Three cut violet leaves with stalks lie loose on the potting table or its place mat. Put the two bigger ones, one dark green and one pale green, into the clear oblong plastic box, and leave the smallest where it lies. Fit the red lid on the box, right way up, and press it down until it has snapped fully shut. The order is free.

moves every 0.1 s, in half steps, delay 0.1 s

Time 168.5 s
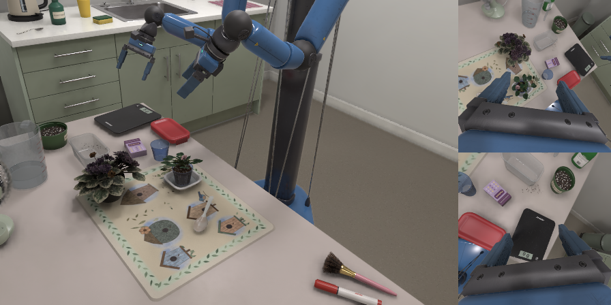C533 R411634591462587469408466516094e505608636 L472605498439578511503489599094e562592542

hold
R505500497504492503500 L509500495500498500500
R512504490509482510495 L524500490500494498500
R521508483516470515500 L546500481501490496500
R528510478521458520490 L566500471501486496500
R534510469528446525500 L584500462501482494500
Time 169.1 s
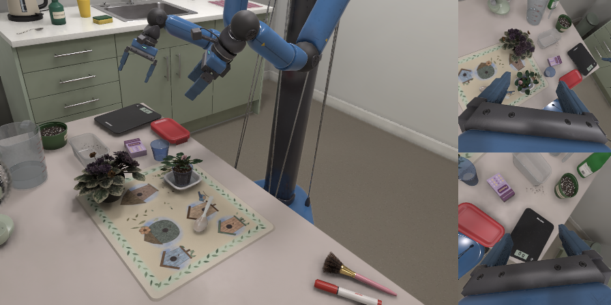C533 R414636589460587470409458497094e507608637 L479605495439579507497489599094e564593542

R543514465535436530485 L597500456501480494500
R545514461539430533500 L601500452501478494500
R545516461541428531480 L603502453501476494500
R543516461542428529500 L602500452501476494500
R545518461544430530495 L601500452499478496500
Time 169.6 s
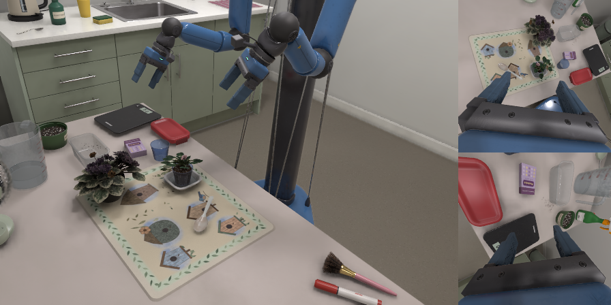C533 R426639578454584473447449432074e514608641 L506605483443582496476488596094e576598543

R545518463544430530500 L601500452499478496500
R545516461544430530495 L601500452499476496500
R545516461546430530500 L603500453501476496500
R545516461548432528495 L603500453500476498500
R545516461548432527500 L603500453498476500500
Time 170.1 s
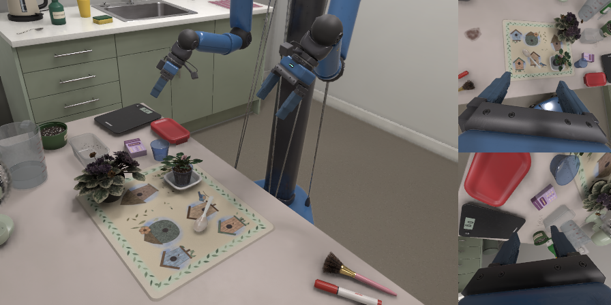C533 R438644568447581476517482403059e517608645 L534605470448584484455490589094e586600542

R543516461550434527496 L601500452498476500500
R543516463550434527500 L601500452498476500500
R545516461552434525495 L601500452498476500500
R545516461552434525500 L601500452498476500500
R545516461552436525495 L603498453498476502500
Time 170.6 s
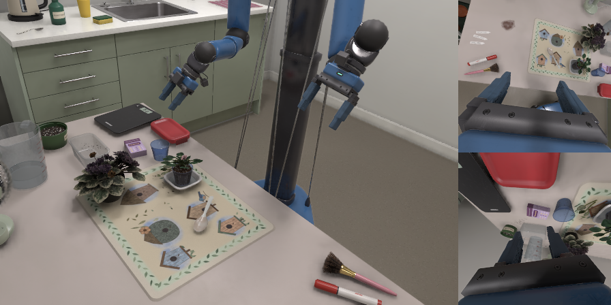C533 R451649557441578479569536437050e514608644 L563605457453583471436491577094e596600541

R545516461555436524500 L603498453496476501500
R546516459557436524495 L603498453496476501500
R545516461557438524500 L603500453497476504500
R543516461559438524495 L601500452497478504500
R543516463559438522500 L595498455495478503500
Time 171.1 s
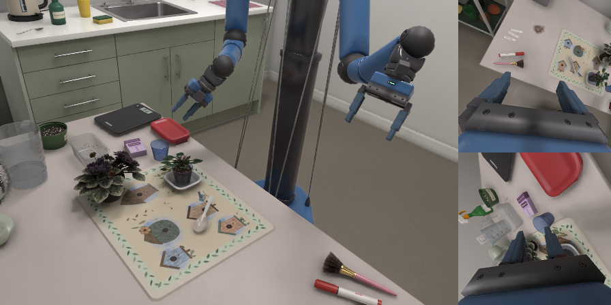C533 R463653546434573482572568512035e511608637 L591605444458581459421490561094e605599537

R545516461561440521495 L586498462495480503500
R545516461561442521500 L566498471495484503500
R545516461561442521495 L546498478497490504500
R543516463563442521500 L526498488500494502500
R543516461564442519497 L511498496
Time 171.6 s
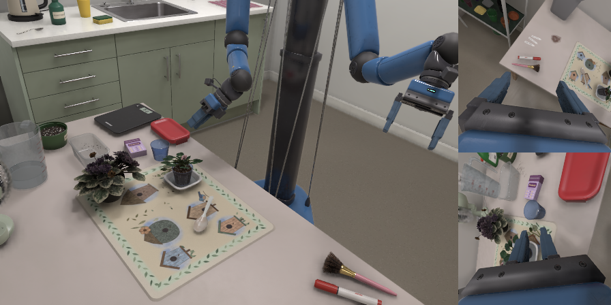C533 R475658535429569485532550581025e512607624 L610605435462578451414489549094e613596533

R541514464560448516500
R536512470552456515500
R528508476541466511500
R521506483531474507500
R512504490519484505500
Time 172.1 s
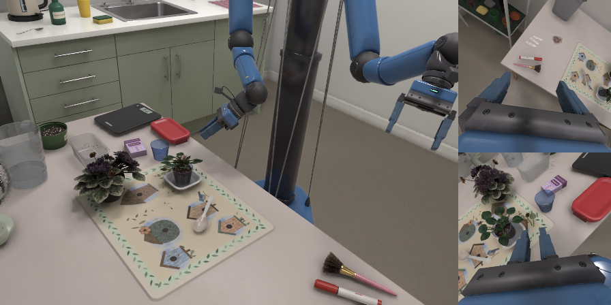C533 R485661527425565488488506599022e516604611 L611605435462578451413489549094e613595532

R505502497506494501497
R502500500500500500497
R500500502500500500497
hold
hold
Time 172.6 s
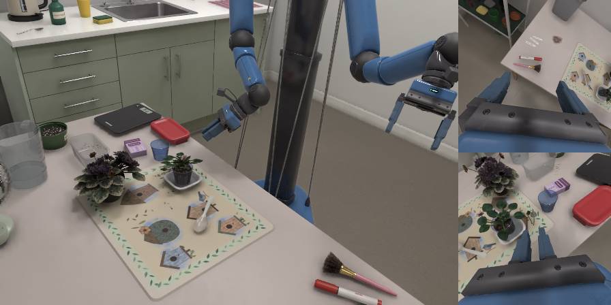C533 R486662526424564488483499599019e517603609 L610605435462578451413489549094e613595532

hold
R500498500 L500500500
L500504500
Re500508502 L500508500e500508502
Re499516504 L500510502e500514500
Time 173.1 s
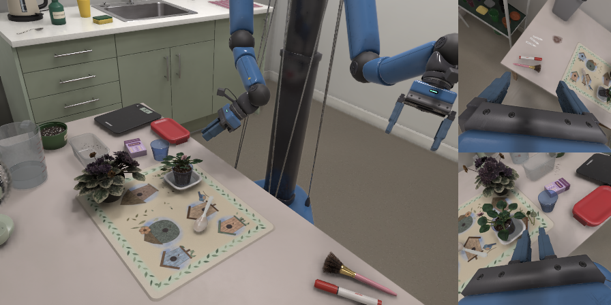C533 R486662526424564488483500599019e517603609 L610606435462578451413489549094e613595532

Re499518504 L500512502e500518500
R500498500e499520504 L500516500e500518500
Re499524504 L500520500e500522500
Re499528506 L500524500e500526500
Re499530506 L500526500e500528500
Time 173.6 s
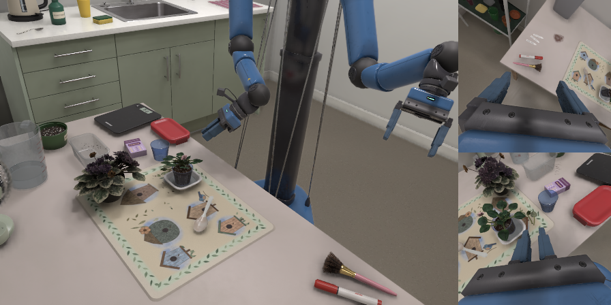C533 R486662526424564487483500599019e517608610 L610611435462578451413489549094e613600532

Re499532504 L500530500e500530500
Re499534504 L500532500e500534500
R500498500e500536502 L500534500e500536500
Re500538502 L500536500e500538500
Re500540500 L500538500e500540500
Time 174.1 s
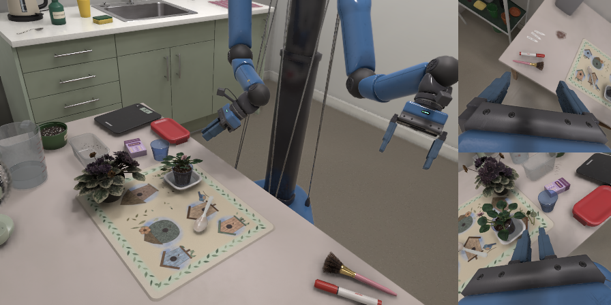C533 R486662526424564488483500599019e516618612 L610620435462578450413489549094e613609532

Re500540500 L500540500e500542502
Re500540498 L500542500e500542502
Re500540498 L500544502e500542502
Re501540496 L500544502e500542502
Re501540496 L502544500e500542502
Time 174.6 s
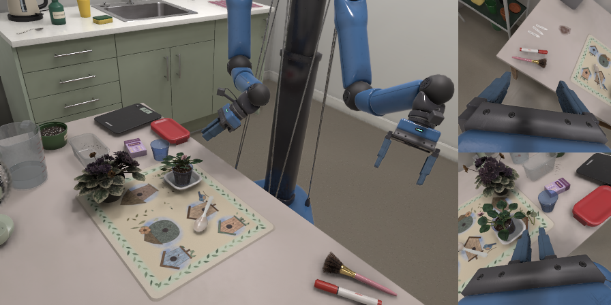C533 R486662526424564488483500599019e516629612 L610632435462578451413489549094e613620533

Re501540494 L502544500e500542502
Re501538494 L500544500e500542502
Re501538492 L500540500e500542502
Re501538492 L500540500e500542502
Re502538490 L500538500e500542500
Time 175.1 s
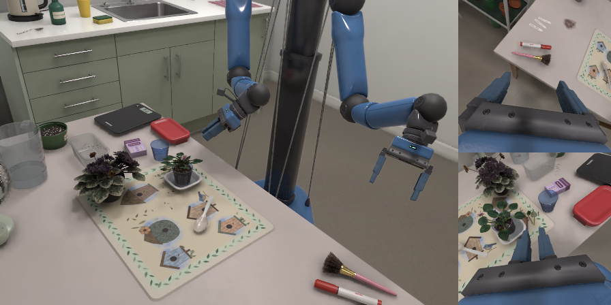C533 R486661526424564487483500599019e517640610 L611644435462578450413489549094e613632533

Re502538490 L500540502e500542500
Re502538488 L500538500e500542500
Re502536488 L500538500e500542500
Re502536486 L500536500e500540500
Re502536486 L500534502e500540498
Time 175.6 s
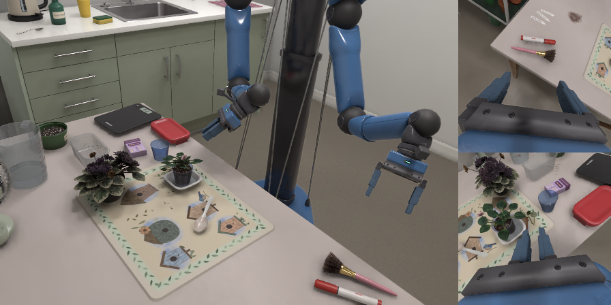C533 R486661526424564487483500599019e517650607 L611655435462578450413489549094e613643533

Re502534486 L500530500e500538498
R500500500e502528488 L500526500e500532498
Re502522490 L500524500e500526500
Re501518492 L500522500e500522502
Re501514492 L500520500e500520502
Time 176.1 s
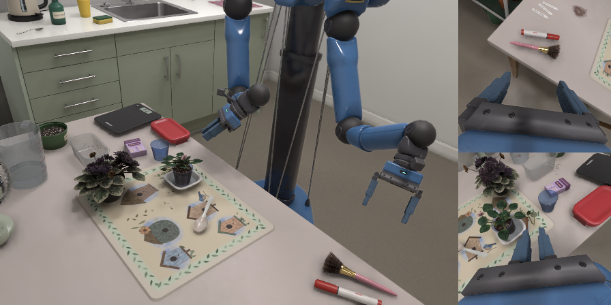C533 R486661526424564487483500599019e518658604 L611663435462578450413489549094e613652532

L500516502e500516502
R500502500 L500512502e500512502
L500508500e500508500
hold
L500502500
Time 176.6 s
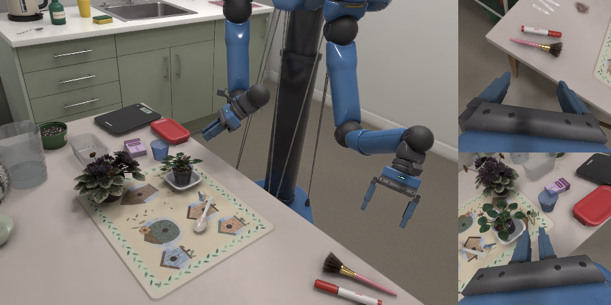C533 R486662526424564488484500599019e518661602 L611666435462578451413489549094e613656532

hold
hold
hold
R496508499
R490518498500502502500
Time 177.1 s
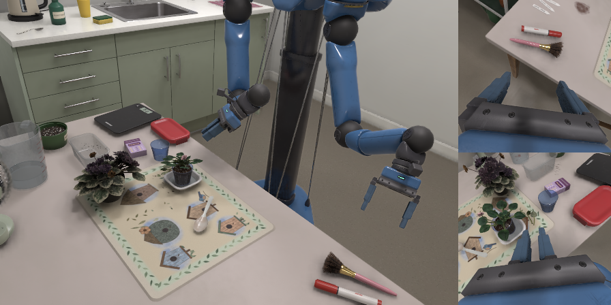C533 R486662526424564488484500599019e518662602 L611666435462578451413489549094e613656532

R483532495499504504500
R475546492499504506496
R471554491499502506500
R471556491499502506495
R473554489499504506500
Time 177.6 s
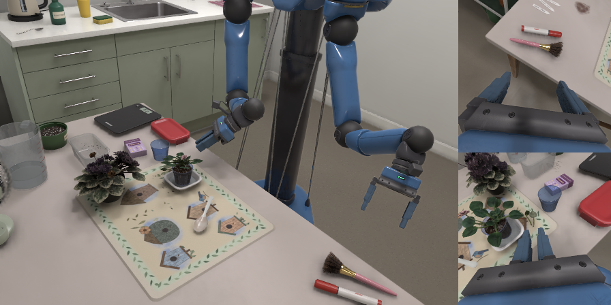C533 R480673524421561489486499599014e516663605 L611666435462578451413489549094e613656532

R473550491499504506500
R481536495497502504500
R489522496
R494510497
R500502500500500500500
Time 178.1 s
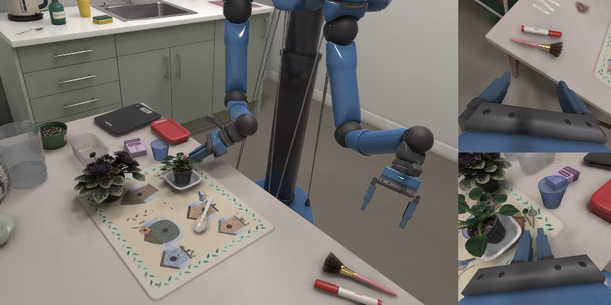C533 R475683522419558491489500599014e515663606 L611666435462578451413489549094e613656532

hold
hold
R498500500
R494500499
R490502498
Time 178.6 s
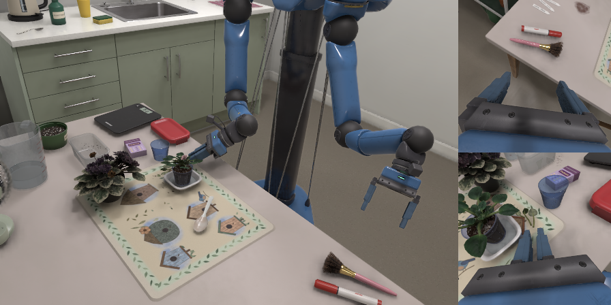C533 R475683522419558491489500599014e515663606 L611666435462578451413489549094e613656532

R490502500
R490502500
R490502498
R490502498
R488500498
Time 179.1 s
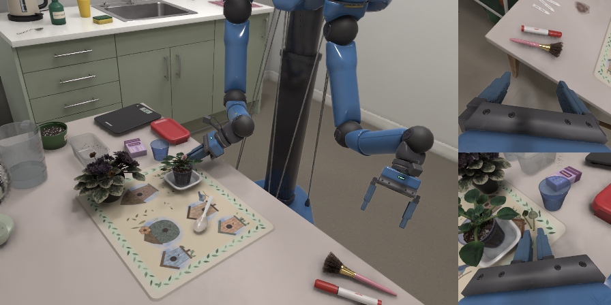C533 R472684521419558491489500599014e514663606 L611666435462578451413489549094e613656532

R488500500
R488502500
R490502500
R490502498
R488502498
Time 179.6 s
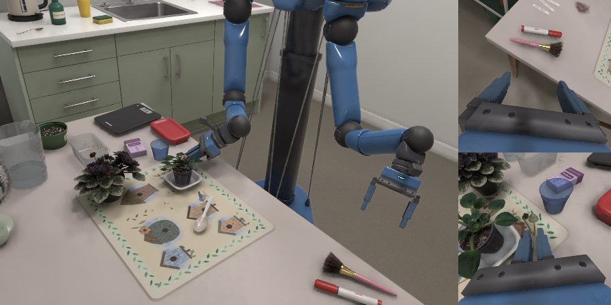C533 R469685521419558491489500599014e513663605 L611666435462578451413489549094e613656532

R488502498
R490502500
R490502500
R490504500
R490506498
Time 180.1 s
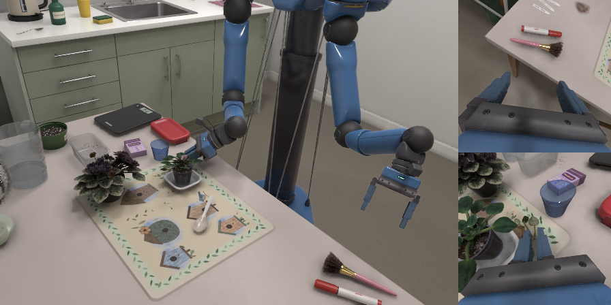C533 R465685521419558491489500599014e512663605 L611666435462578451413489549094e613656532

R492506499
R496506499
R498504500
R498504502
R498504502
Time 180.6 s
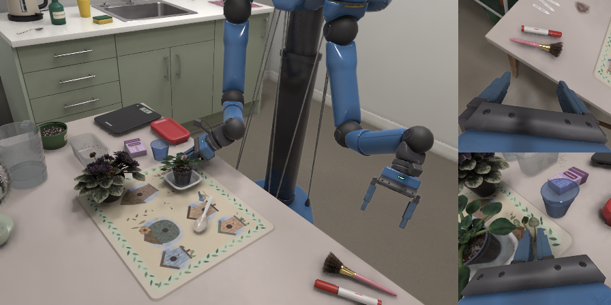C533 R464687520419558491489500599014e512663605 L611666435462578451413489549094e613656532

R500504500
R500504500
R500506500
hold
R500510502
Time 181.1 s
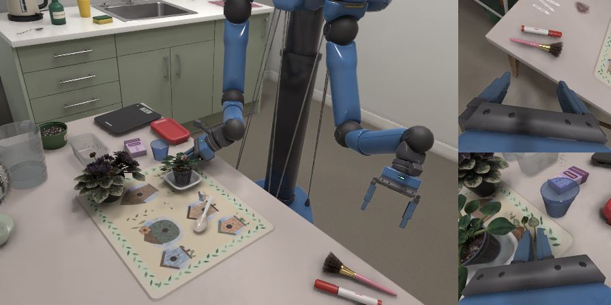C533 R464687520419557491489500599014e512663605 L611666435462578450413489549094e613656532

hold
R498500500500500500500
R498500500
hold
hold
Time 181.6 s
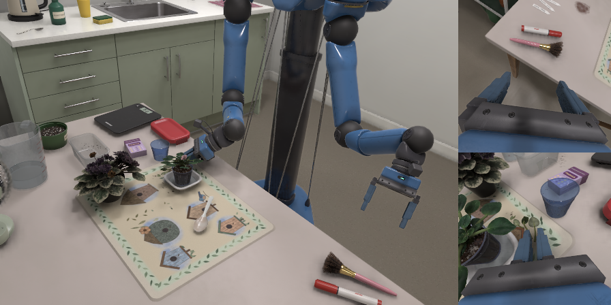C533 R464687520418557491489500599014e512663605 L610666435462578451413489549094e613656532

hold
hold
hold
hold
R500500502502494498500
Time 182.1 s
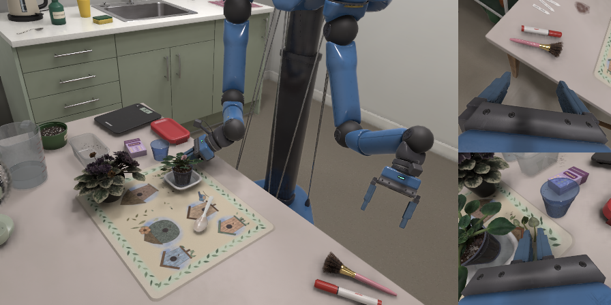C533 R464687520418557491489500599014e512663605 L611666435462578451413489549094e613656532

R499500506502486500500
R497500508500480500500
R497500508498476500500
R497500508498474500500
R497500508500474500500
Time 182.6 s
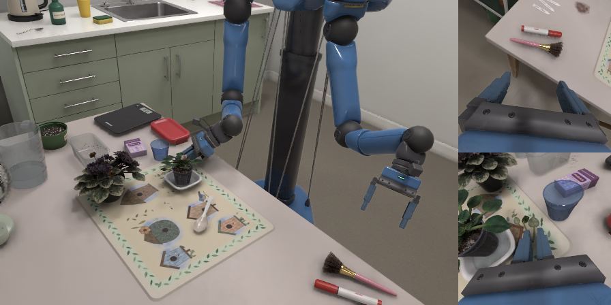C533 R463687522421557477473500596014e511666613 L611666435462578451413489549094e613656532

R497500506500474500500
R497500506500478500500
R497500506500484500500
R497500504500488500500
hold
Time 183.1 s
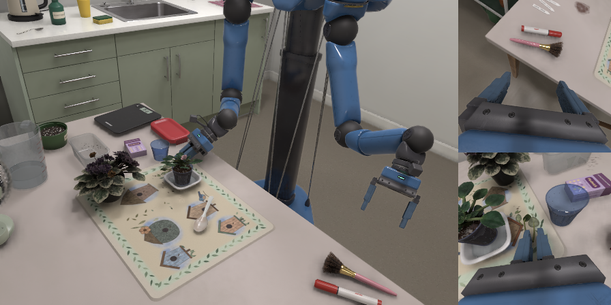C533 R463687523427557462454500589014e511668623 L611666435462578451413489549094e613656532

R500500500500498500500
hold
hold
hold
hold
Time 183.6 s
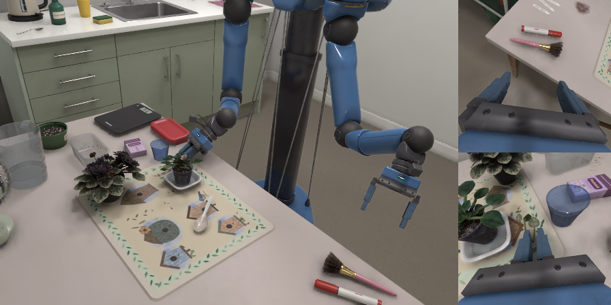C533 R462687524428557461452500588014e511668625 L611666435462578451413489549094e613656532

hold
hold
hold
hold
hold
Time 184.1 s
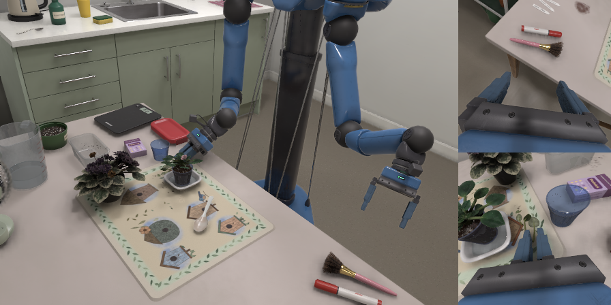C533 R463687524428557461452500588014e511668625 L611666435462578451413489549094e613656532

hold
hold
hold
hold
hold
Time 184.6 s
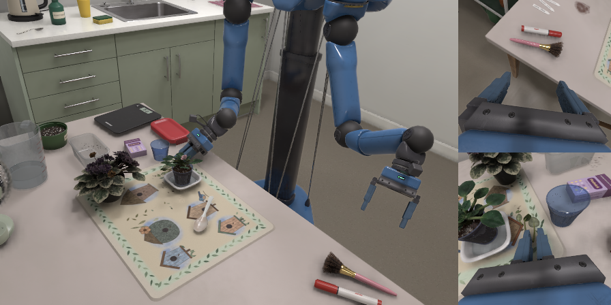C533 R462687524428557461452500588014e511668625 L611666435462578451413489549094e613656532

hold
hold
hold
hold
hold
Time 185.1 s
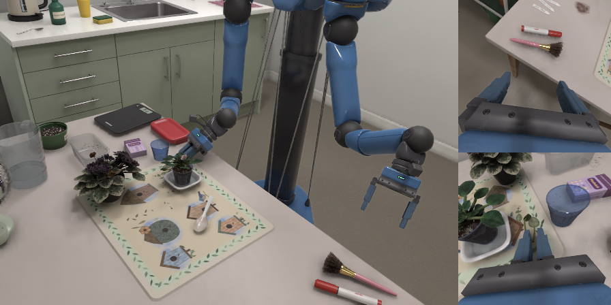C533 R462687524428557461452500588014e511668625 L611666435462578451413489549094e613656532

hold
R498500500500518498500
R496500499502536498500
R496500499502540500500
R498500500500538500500
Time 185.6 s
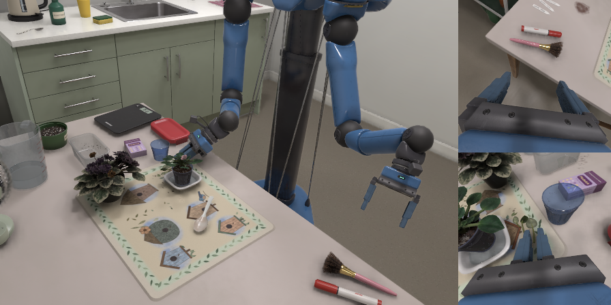C533 R462687524423558474468500595014e511667619 L611666435462578450413489549094e613656532

R500500500500524500500
R500502500500508500497
hold
hold
hold
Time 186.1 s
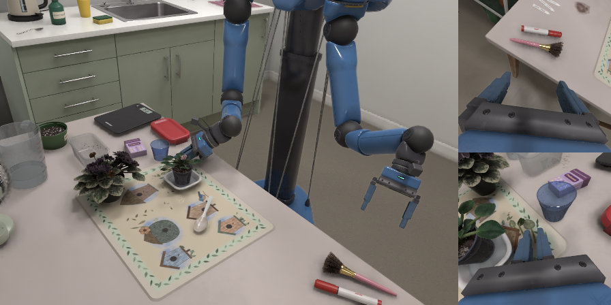C533 R462687523420558485482500598011e511665611 L611666435462578450413489549094e613656532

R500502500500500500497
hold
R498502502502500500497
hold
hold
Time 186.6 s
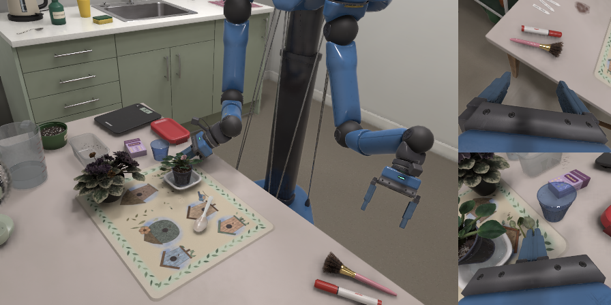C533 R462687523419557486482499598003e511665611 L611666435462578450413489549094e613656532

R500504500
hold
R500504500500500498509
hold
hold
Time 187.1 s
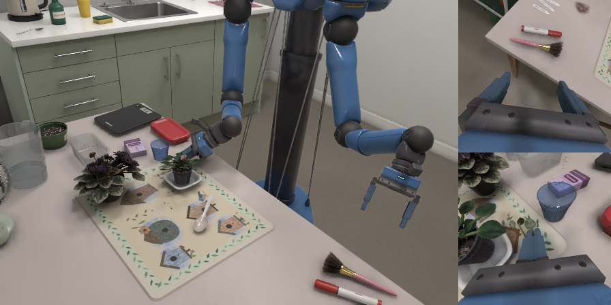C533 R462687523419557486483499598003e511665611 L611666435462578451413489549094e613656532

hold
hold
hold
hold
hold
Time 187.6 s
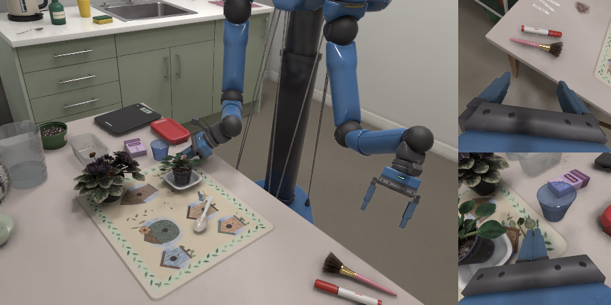C533 R462687523419558486483499598003e511665610 L611666435462578451413489549094e613656532

hold
hold
hold
hold
hold
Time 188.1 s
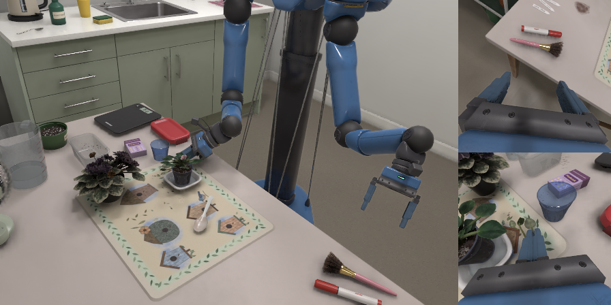C533 R462687523419558486483499598003e511665610 L611666435462578451413489549094e613656532

hold
hold
R504494503
R509482506500500498500
R519464507498504498500
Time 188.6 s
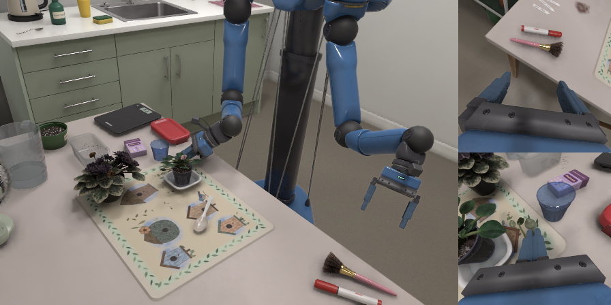C533 R463686524420558486483499598003e511665611 L611666435462578451413489549094e613656532

R526448513499508496500
R516426511500512490500
R497412508498516486500
R471418503498520486500
R447436501498520486500
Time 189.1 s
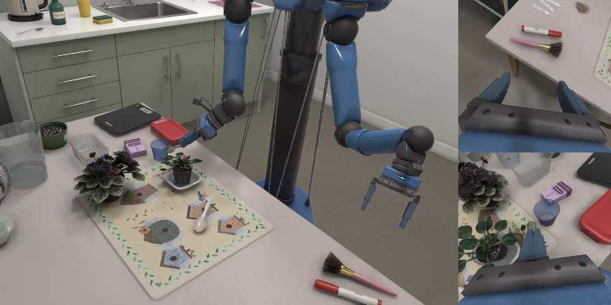C533 R465668526424565493493502600003e511663605 L611666435462578450413489549094e613656532

R419460498498520486500
R401484497496518485500
R393496498496516485500
R393500498496516485500
R393500498498516487500
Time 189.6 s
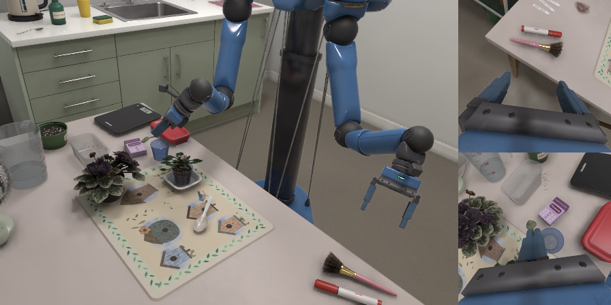C533 R441661526434575505511504599003e500655592 L610666435462578451413489549094e613656532

R393500496498516487500
R393500496498516487500
R393500496498516489500
R393500496498516489500
R395500496500516490500
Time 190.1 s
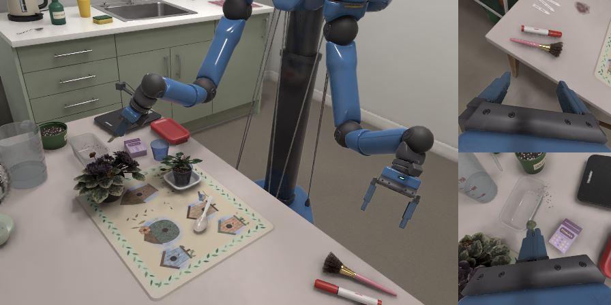C533 R411662525445582514527502596003e482644583 L611666435462578451413489549094e613656532

R401500497500516490500
R413502497499514492500
R440516498499510494500
R466532498499506496500
R488544498
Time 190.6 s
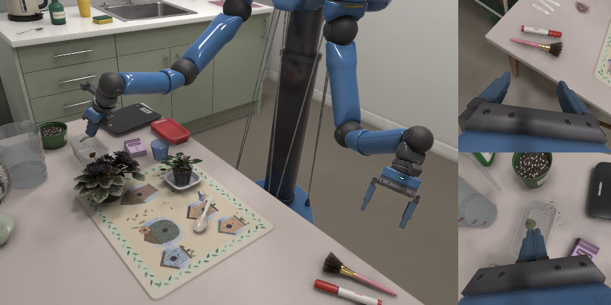C533 R388664524455587521540499592003e464624576 L610666435462578451413489549094e613656532

R498550498
R502554498
R502552500
R500542500
R500532500
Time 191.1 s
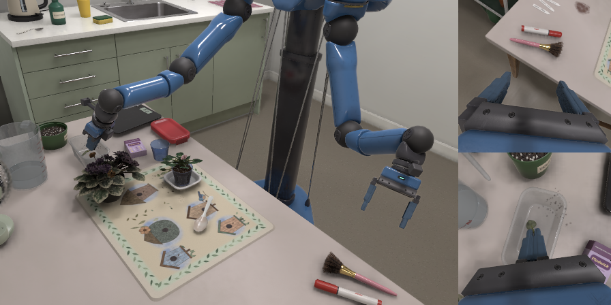C533 R388678524455587521540499592003e463622575 L611666435462578451413489549094e613656532

R502516500
hold
hold
hold
R500500500500500500510
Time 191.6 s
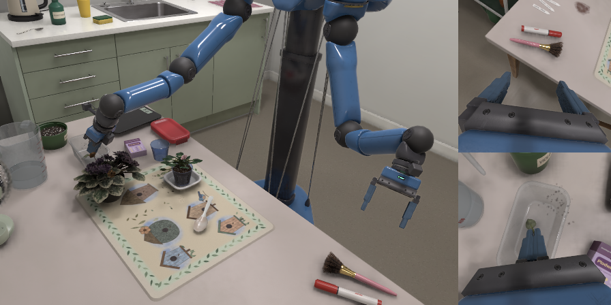C533 R388681524455587520540500592003e463622575 L611666435462578451413489549094e613656532

hold
hold
hold
R500496502
R500486500
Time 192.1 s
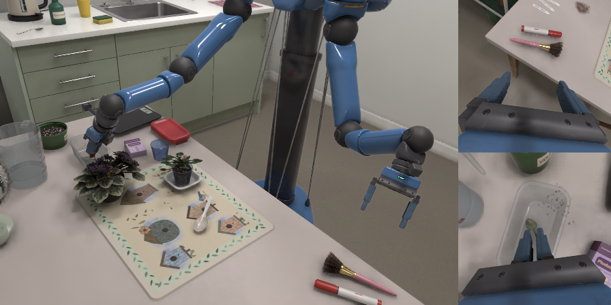C533 R388681524455587520540500592013e463622575 L611666435462578451413489549094e613656532

R500472500
R502450500
R510438502500498502500
R530450501499490504500
R556474504499482504500
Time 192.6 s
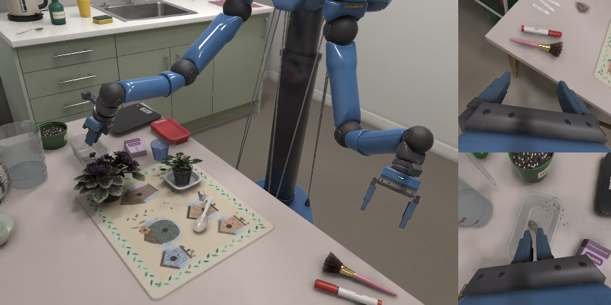C533 R389670524453586519538501592013e464624576 L610666435462578451413489549094e613656532

R580490506497476506500
R596496506496472510500
R604500508496470511500
R608500508498470514500
R610500507500468514500
